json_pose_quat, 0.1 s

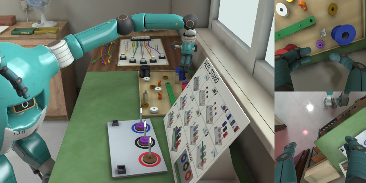R 379 -223 280, 0 0 -100, 0 100 0, 126, tips 0 -75 146, 12 74 147, -12 74 147. L 516 648 82, 0 0 -100, -19 98 0, 43, tips 0 31 130, 12 -29 131, -12 -29 131. Base. Camera 1009 -551 628, -49 74 -46, 84 54 -2
{"right": {"position": [0.379, -0.223, 0.280], "rotation": [0.001, 0.000, 1.000, 0.000], "gripper": 0.126, "thumb": [0.000, -0.075, 0.146], "index": [0.012, 0.074, 0.147], "middle": [-0.012, 0.074, 0.147]}, "left": {"position": [0.516, 0.648, 0.082], "rotation": [0.001, -0.093, 0.996, 0.001], "gripper": 0.043, "thumb": [0.000, 0.031, 0.130], "index": [0.012, -0.029, 0.131], "middle": [-0.012, -0.029, 0.131]}, "base": [0.000, 0.000, 0.000]}

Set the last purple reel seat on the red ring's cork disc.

{"left": {"position": [0.516, 0.648, 0.068], "thumb": [0.000, 0.032, 0.130]}}
